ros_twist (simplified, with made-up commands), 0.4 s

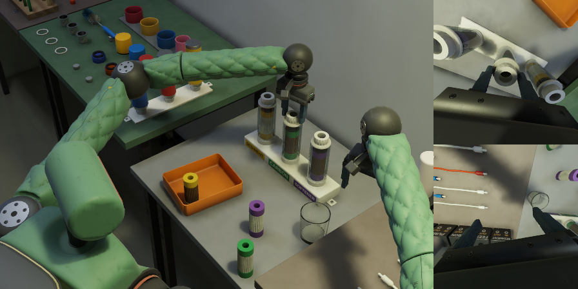R 591 -453 233, 0 0 -100, 0 100 0, 110. L 879 -86 126, 0 0 -100, 10 100 0, 54. Camera -467 -785 1292, 61 45 -65, 58 -81 -2

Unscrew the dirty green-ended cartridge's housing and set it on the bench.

right_twist: {linear: {x: 0.000, y: 0.000, z: 0.000}, angular: {x: 0.00, y: 0.00, z: 0.00}}
right_gripper: {position: 0.110}
left_twist: {linear: {x: 0.000, y: -0.001, z: 0.000}, angular: {x: -0.01, y: -0.02, z: -0.67}}
left_gripper: {position: 0.030}
